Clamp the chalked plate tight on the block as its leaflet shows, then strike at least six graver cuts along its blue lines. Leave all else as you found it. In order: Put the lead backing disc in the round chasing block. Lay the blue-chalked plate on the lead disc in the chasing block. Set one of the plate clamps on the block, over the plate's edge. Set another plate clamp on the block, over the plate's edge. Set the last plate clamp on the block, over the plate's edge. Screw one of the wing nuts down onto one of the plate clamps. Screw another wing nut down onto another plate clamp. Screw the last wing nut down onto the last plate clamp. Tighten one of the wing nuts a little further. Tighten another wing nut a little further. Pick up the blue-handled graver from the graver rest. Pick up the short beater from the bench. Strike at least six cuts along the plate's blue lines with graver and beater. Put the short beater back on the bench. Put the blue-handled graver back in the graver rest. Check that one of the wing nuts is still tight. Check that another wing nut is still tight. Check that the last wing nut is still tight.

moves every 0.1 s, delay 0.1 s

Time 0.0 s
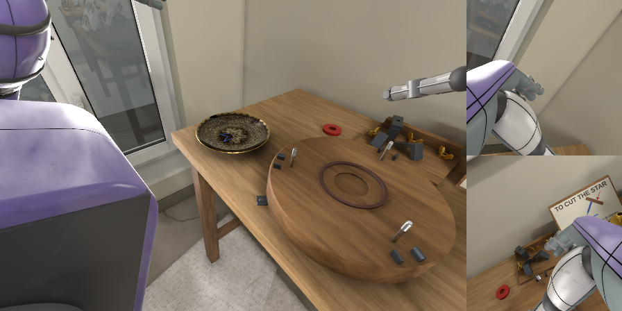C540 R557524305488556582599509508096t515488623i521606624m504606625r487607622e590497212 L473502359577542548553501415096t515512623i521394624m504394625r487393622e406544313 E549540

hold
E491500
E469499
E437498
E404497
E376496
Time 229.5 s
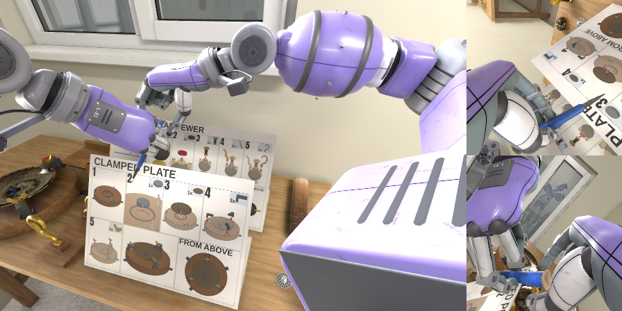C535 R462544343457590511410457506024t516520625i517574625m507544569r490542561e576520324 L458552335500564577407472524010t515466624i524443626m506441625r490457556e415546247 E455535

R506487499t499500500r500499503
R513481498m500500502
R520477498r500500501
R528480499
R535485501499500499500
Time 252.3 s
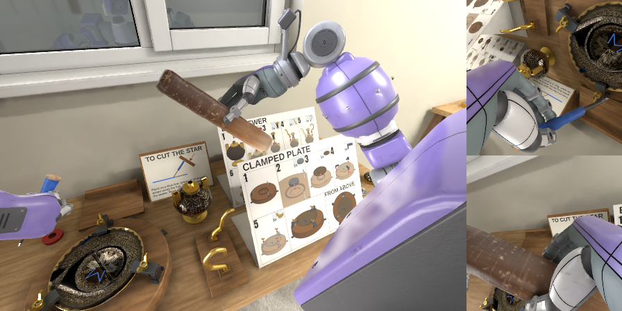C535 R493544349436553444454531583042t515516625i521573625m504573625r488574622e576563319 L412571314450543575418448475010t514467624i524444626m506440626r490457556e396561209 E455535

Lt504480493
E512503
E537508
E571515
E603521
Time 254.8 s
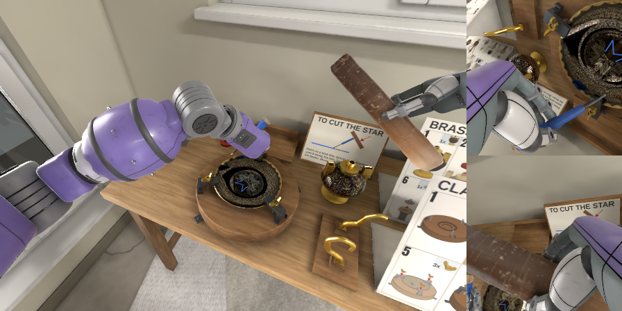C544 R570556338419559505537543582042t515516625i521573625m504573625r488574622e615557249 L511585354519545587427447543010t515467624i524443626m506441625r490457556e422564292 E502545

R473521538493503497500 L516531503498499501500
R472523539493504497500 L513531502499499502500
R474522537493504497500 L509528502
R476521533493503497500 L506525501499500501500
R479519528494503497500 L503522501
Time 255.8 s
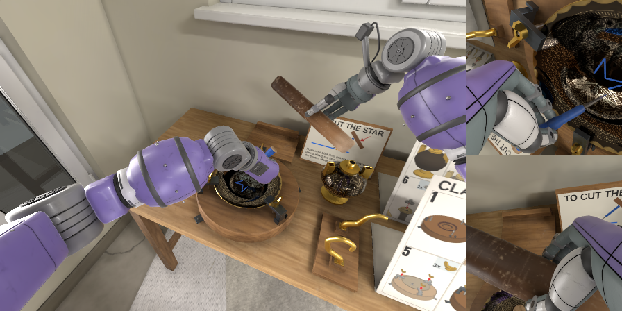C544 R550575366425566499547555569042t515516625i521573625m504574625r488574622e591559281 L518609355516548586428447544010t515467624i524443626m506441625r490457556e432574289 E502545

L500500500
R500500500
R501502500 L500501500500499498500
R501504500 L500502500501499497500
R501506500 L500505500501500497500
R501506500500500501500 L500506500501500498500
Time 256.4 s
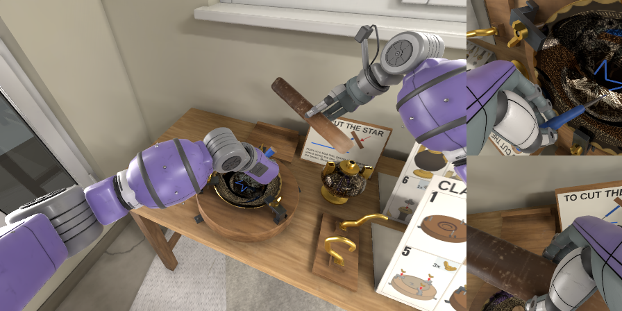C544 R550577367425566499547555569042t515516625i521573625m504574625r488574622e591560281 L518610355517548586426448543010t515467624i524443626m506441625r490457556e431575289 E502545

R501506500 L499508500
R501505500 L499508499
L500505499
Rm501487497r499494498
R500499500 L500500500
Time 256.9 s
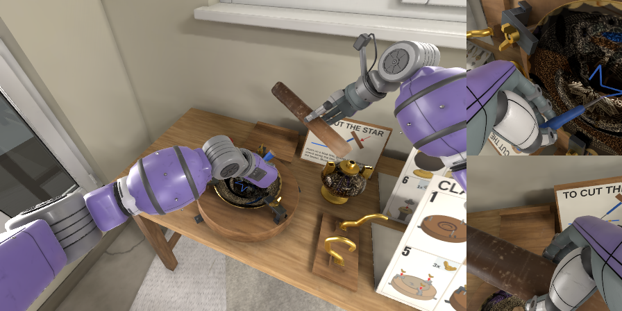C544 R550580367424565499547556569042t515516625i521573625m504574625r488574622e591561280 L518613355517547587425449543010t515467624i524443626m506441625r490457556e431577287 E502545

hold
hold
R501500501500500501500 L500498500
R502500502500500503500 L500497501
R503501502499500503500
R495509500499499503500 Lt503480493
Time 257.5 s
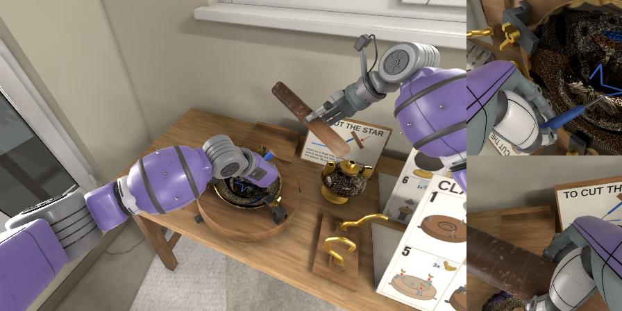C544 R550580367423564499546556569042t515516625i521573625m504574626r487574621e591561280 L518613356518547587425449543010t515467624i524443626m506441625r490457556e431576288 E502545

R453549487
R423577476
R482516493
R560436519
R566433519
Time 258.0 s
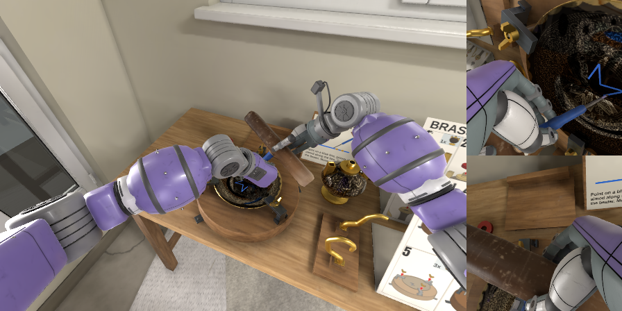C544 R535597363421562497544559568042t515516625i521573625m504574626r486574621e586572277 L519613355518547587425449543010t516467624i524443626m506441625r490457556e432576287 E502545

R528473506
R501498500499500500500
hold
hold
Lt501480493
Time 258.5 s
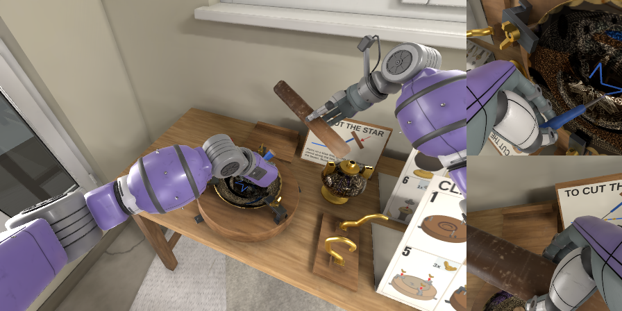C544 R551580368421561498544559568042t515516625i521573625m504574626r486574621e590561281 L519613356518547587425449543010t516467624i524443626m506441625r490457556e431576288 E502545

hold
R501499500 L500499499
hold
hold
hold
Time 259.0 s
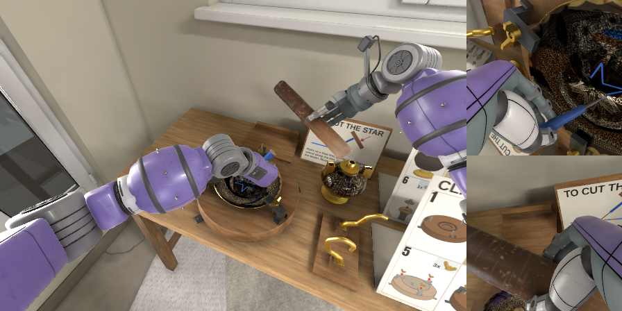C544 R551581368421561498544559568042t515516625i521573625m504574626r486574621e590561281 L519613355518547587425449543010t515467624i524444626m506441625r490457556e431576288 E502545

R500499499500500499500 L500500500
R499499498
R499498498500500499500
R491506496499500498500
R451548486e490528490
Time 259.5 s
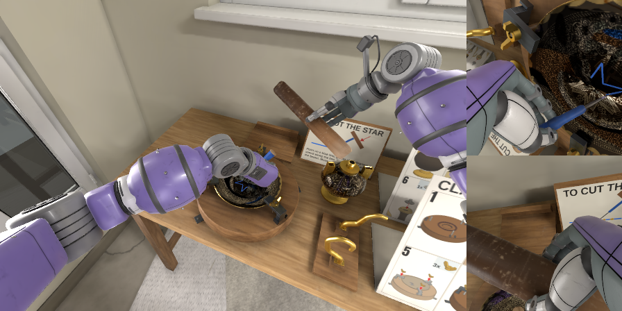C544 R551581367422563498545558568042t515516625i521573625m504574626r486574621e590561281 L519613356518547587425449543010t515467624i524444626m506441625r490457556e431576288 E502545

R422578477t503541486m501486495r501494499e479545484
R482516494e497510495
R560435518e518462512
R567432518501500501500e518459512
R527475505e506484504
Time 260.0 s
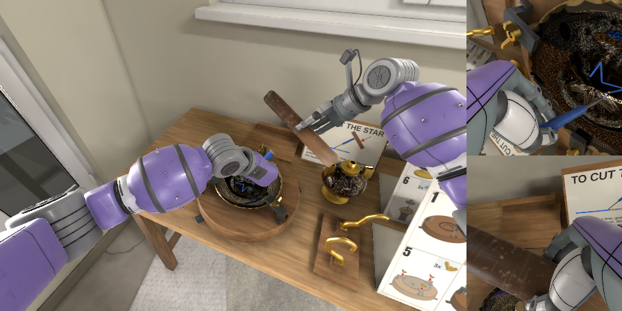C544 R549582367423563498546558568042t515516624i521573625m505574626r487574621e589565280 L519612356518547587425449543010t516467624i524444626m506441625r490457556e431576288 E502545

R500498500e501498501
Lt500480493
hold
L501498500t499482494i498510496m500508497
L500491500t499484495i498509497m500506498
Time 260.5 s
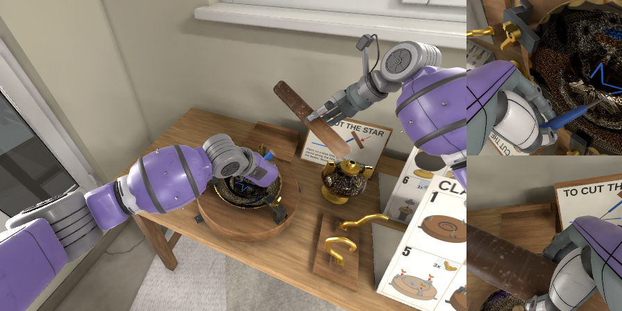C544 R551580367422563497545558568042t515516624i521573625m505574626r487574621e591560281 L519613356518547587425449543010t516467624i524444626m506441625r490457556e431576288 E502545

L499482500499500499500t499486495i499508497
L495473500496497498500t500487496i499507498
L490469499492493497500t500488496i499506498m500506497
L479473499489490496500
L467482499487488496500t500489497m500505498
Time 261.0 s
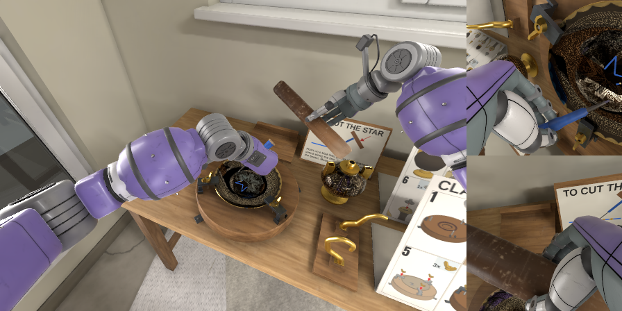C544 R551580367422563497545558568042t515516624i521573625m505574626r487574621e591560281 L515601355514553584421455541010t514467624i524444626m506440626r490457556e429572290 E502545

L460490499487488496500i499505498
L458494499487488495500
L459498499486488495500
L458500499486487495500
L458501499487487495500
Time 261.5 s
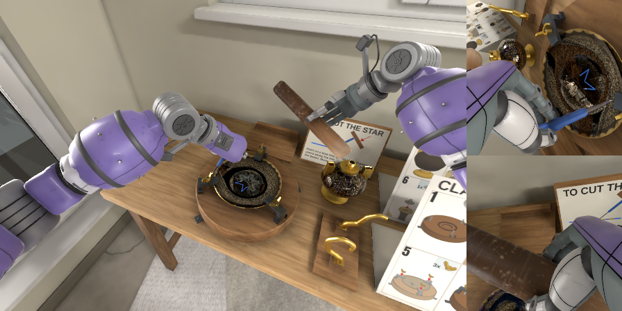C544 R551580367422563497545558568042t515516624i521573625m505574626r487574621e591561281 L493597354502572569409472531011t514468624i524444626m507440626r490457556e417569287 E502545

L458503499487488495500t501489497
L458505499487488495500
L458507500486488496500
L459509500487488496500
L460511499487488495500
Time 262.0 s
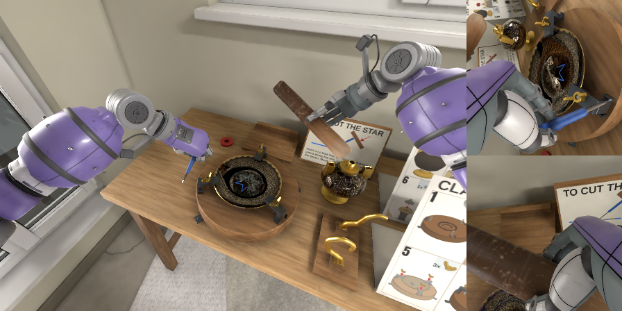C544 R551580367422563497545558568042t515516624i521573625m505574626r487574621e591561281 L470601353495587549402486514011t515468624i524444626m507440626r490457556e405567280 E502545

L461516499487488495500
L464520500487488496500
L468526501486487496500
L474531501487488495500
L480537501487488495500
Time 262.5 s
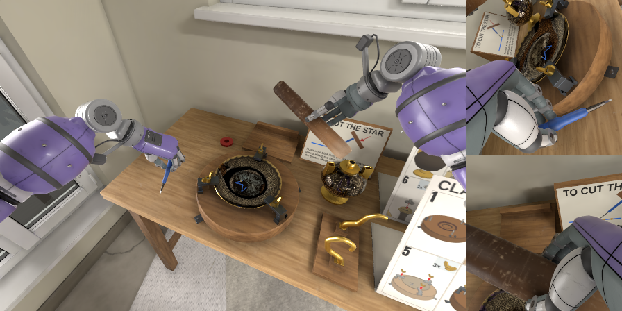C544 R551580367422563497545558568042t515516624i521573625m505574626r487574621e591561281 L451612352495597524400497493011t515468624i524444626m507440626r490457556e400567275 E502545

L487538501488488496500
L493539501490490497500
L498535501493494498500
L499529500496497499500
L500521500
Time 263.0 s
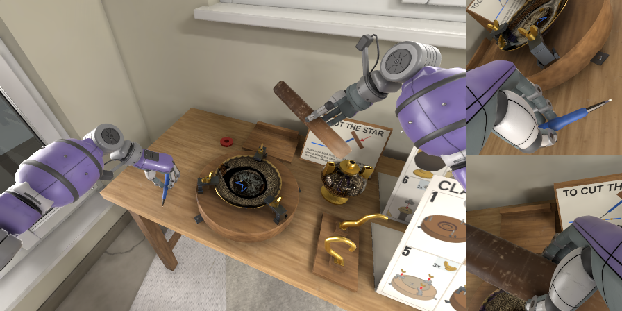C544 R551580367422563497545558568042t515516624i521573625m505574626r487574621e591560281 L446632352500600505403501477011t515468624i524444626m507440626r490457556e406573276 E502545

L500511500
hold
L499500500
Lt502489496i499504498m499506497
hold
